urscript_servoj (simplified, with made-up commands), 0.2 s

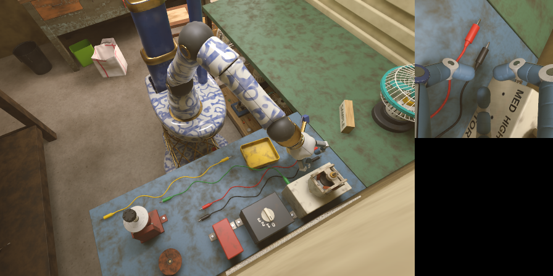R joints -7 25 14 100 38 36 -17, 557 282 51, 24 56 -80, 95 4 31, 26, tips 0 -21 133, 18 10 133, -18 10 133. Torso joints 403. Base. Camera 713 -155 775, -47 18 -86, 45 89 -7
servoj([-0.1168, 0.4393, 0.2524, 1.7437, 0.6623, 0.6212, -0.2963])
rq_move(209)
set_thumb([0.000, -0.021, 0.133])
set_index([0.018, 0.010, 0.133])
set_middle([-0.018, 0.010, 0.133])
set_torso([0.403])
set_base([0.000, 0.000, 0.0000])

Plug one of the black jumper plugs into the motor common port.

servoj([-0.1222, 0.4467, 0.2521, 1.7390, 0.6611, 0.6159, -0.2925])
set_index([0.018, 0.010, 0.132])
set_middle([-0.018, 0.010, 0.132])
